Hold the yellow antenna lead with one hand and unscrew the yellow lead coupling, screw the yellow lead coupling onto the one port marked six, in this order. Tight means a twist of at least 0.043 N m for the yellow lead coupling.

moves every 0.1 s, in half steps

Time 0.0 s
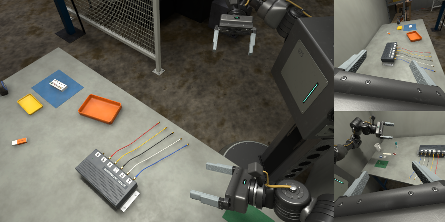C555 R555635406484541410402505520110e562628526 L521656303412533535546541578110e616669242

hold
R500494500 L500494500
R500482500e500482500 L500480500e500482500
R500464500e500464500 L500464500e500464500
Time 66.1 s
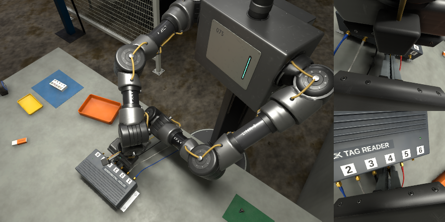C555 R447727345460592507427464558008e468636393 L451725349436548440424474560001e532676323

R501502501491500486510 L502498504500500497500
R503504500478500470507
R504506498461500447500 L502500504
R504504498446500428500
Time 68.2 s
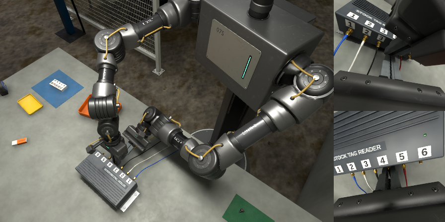C555 R448727344500597477423515562008e450638414 L451725349436548440424474560002e532676323

R496500502546498560500
R497500500534498546500 L499500501
R497500500523500531500
R499498499511500515500
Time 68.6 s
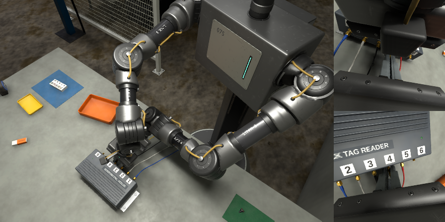C555 R447727345464593504425468559008e467637394 L451725349436548440424474560002e532676323

R500500497 L500500500
hold
hold
R501500499 L501500501
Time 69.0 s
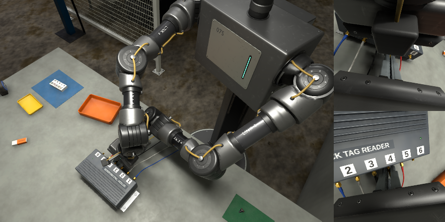C555 R447727345460591508427463558008e469637392 L451725349436549440424474560002e532676323

R503500500 L503500503
R504500501 L503500505
R504500504 L502500507
L503500505
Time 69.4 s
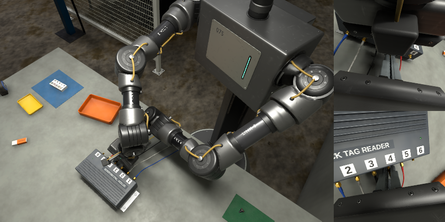C555 R447727345460591507427463558008e469637393 L451726349436548440424474560002e532676323

hold
hold
hold
R504500501489500485510
R503500500477500469507e432484562
